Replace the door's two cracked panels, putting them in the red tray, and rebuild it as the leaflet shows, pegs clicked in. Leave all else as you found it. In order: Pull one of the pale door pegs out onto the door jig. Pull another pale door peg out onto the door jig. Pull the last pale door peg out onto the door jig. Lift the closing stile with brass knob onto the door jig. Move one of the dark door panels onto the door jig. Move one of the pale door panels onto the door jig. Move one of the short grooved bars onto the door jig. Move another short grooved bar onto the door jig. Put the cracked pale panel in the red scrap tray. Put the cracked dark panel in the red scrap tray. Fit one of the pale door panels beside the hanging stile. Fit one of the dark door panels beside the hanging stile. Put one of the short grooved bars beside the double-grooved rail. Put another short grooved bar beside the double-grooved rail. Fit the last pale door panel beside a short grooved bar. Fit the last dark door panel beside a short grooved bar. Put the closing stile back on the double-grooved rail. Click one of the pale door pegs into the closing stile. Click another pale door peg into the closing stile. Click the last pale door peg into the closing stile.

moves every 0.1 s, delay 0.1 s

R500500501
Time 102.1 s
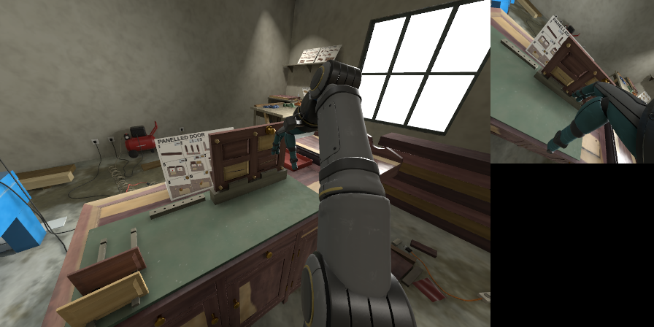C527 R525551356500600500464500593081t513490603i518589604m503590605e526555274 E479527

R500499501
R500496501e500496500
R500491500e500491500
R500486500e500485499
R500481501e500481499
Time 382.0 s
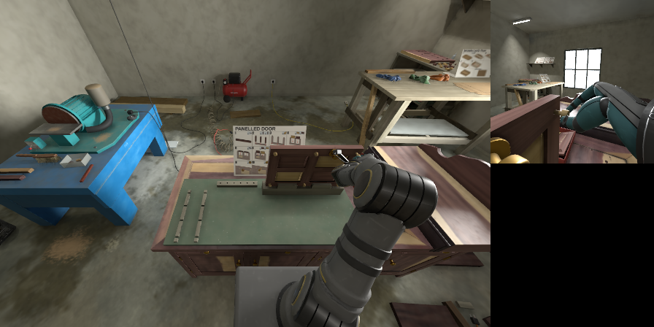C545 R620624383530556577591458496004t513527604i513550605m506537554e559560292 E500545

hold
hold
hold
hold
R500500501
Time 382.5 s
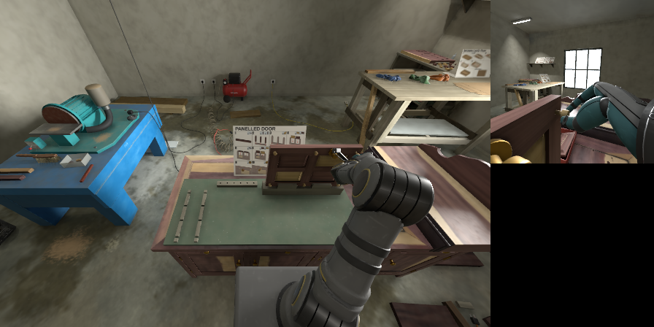C545 R620624385530556577591458496004t513527604i513550605m506537554e559561293 E500545

R499500501
R499500502
hold
hold
hold
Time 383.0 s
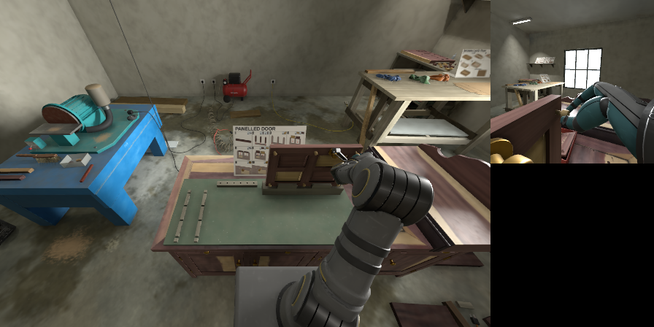C545 R620624385530556577591458496004t513527604i513550605m506537554e559561293 E500545

Rt501508498i501491497
Rt502517494i503483493m500500501
Rt503525489i505475487
R500500501m500501500
R500500505t503525489i505475487m500501499
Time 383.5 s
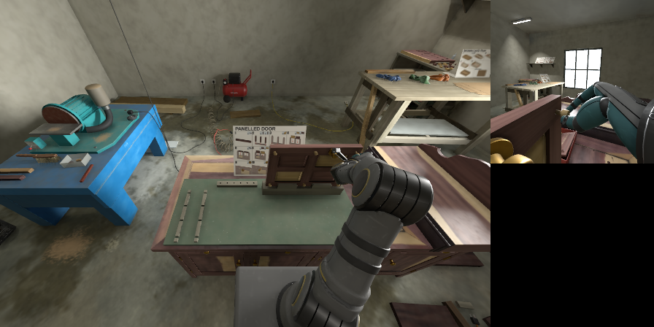C545 R620624385530556577591458496002t513528604i513549605m506537554e559561293 E500545

R500500509
R500500512
R500500513
R499500515
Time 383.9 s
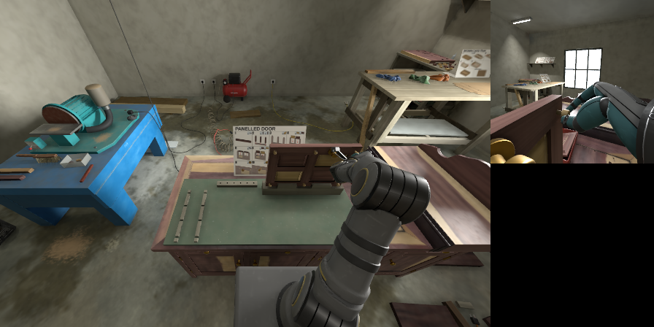C545 R620624387530556577591458496002t512529604i513549605m506538553e559562294 E500545

R499500514
R499501512
hold
Rt508525489m500500499
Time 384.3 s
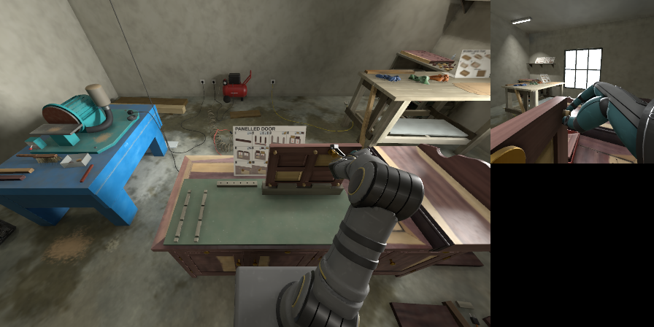C544 R620624391530556577591458495002t510529604i513549605m506538553e560564297 E500545

hold
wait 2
R500501502500500500500
hold
hold
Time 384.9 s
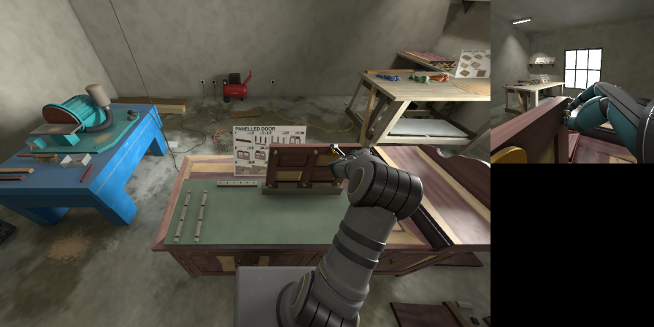C544 R620624391530556577591458495002t510529604i513549605m506538553e560564297 E500545

hold
R500500501
hold
hold
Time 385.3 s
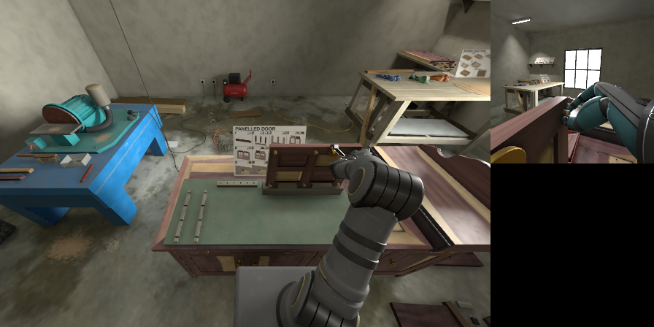C545 R620624390530556577591458495002t511529604i514549605m506538553e560564296 E500545

hold
hold
R500500501t508525488i505476488
hold
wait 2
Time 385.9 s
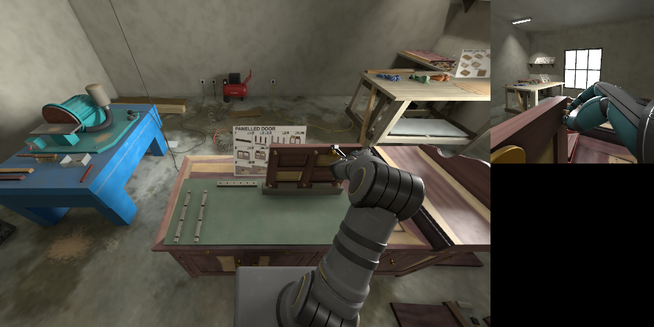C545 R620624390530556577591458495002t512528604i513549605m506538553e560563296 E500545

Rt506523490i504478490
Rt503511497i502490497
Rt500499500i500501500
hold
Rt500498500i499501500
Rt501498500i500501500
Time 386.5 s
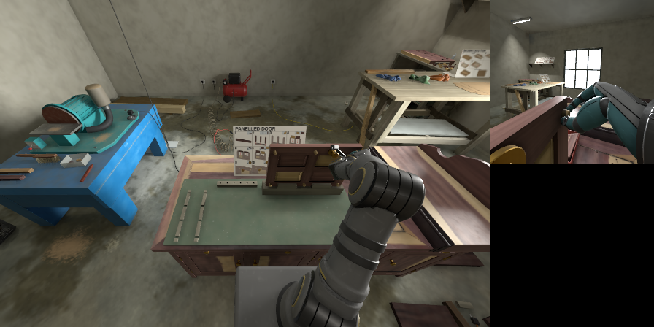C545 R620624390530556577591458495005t511527604i513551605m506538553e560563296 E500545

Rt501496500i500503500
Rt502489500i500511500m500499504
Rt502482500i499515500m500499503
Rt503475499i500518500m499499507
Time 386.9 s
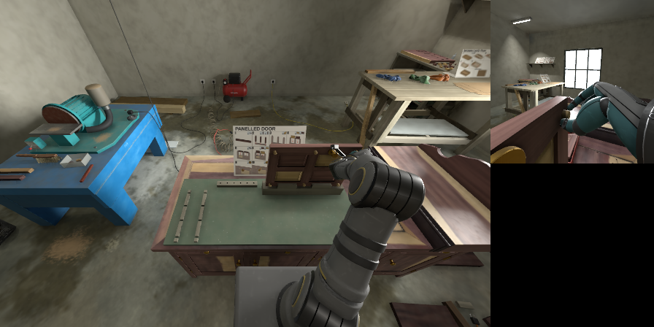C545 R620624390530556577591458495014t511521604i513558605m506537554e560563296 E500545

Rt503471498i500518500m499499506
Rt504473497i500514500m499500505
Rt505479496m500500503
Rt503491498
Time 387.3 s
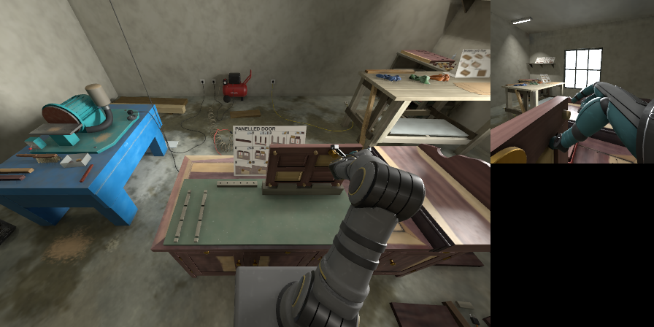C545 R620624390530556577591458495055t513490602i513579606m505536561e560563296 E500545

Rt502499500
R500500498t501504502
R499501494t501506502
R499501488500500500500t501508502
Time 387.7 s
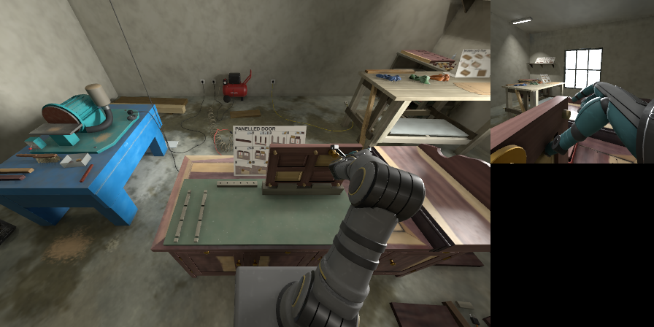C545 R620624390530556577591458495059t514486602i513580605m505536562e560563296 E500545

R500501483t500509502
R501500479500499500500t500508501
R502498477499499500500t499506501
R504495474495494499500
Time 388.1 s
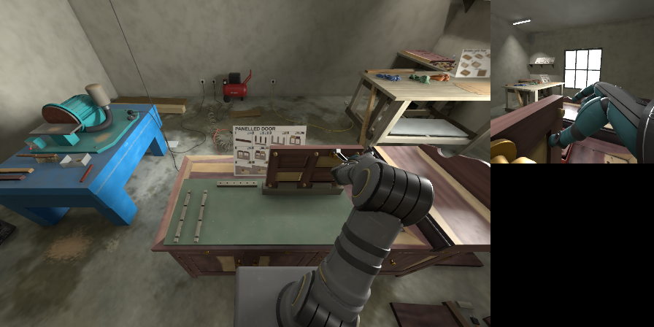C545 R620624383530556577590458496049t514496604i513580605m505536562e559561293 E500545

R507489470491488497500
R511485465486481496500t499500500
R513482462484478495500
R513483463483479495500
